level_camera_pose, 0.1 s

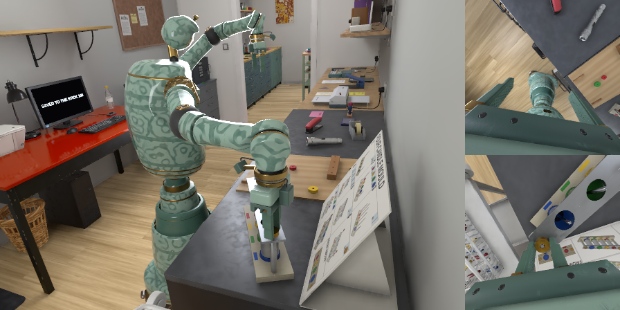R 54 429 583, -1 100 0, 50 1 87, 28. L 108 201 1542, 0 100 0, 24 0 -97, 110. Base. Camera 569, -3 38 92, 100 8 0
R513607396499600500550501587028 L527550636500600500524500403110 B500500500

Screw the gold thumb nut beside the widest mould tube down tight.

R513607396499600500558501581000
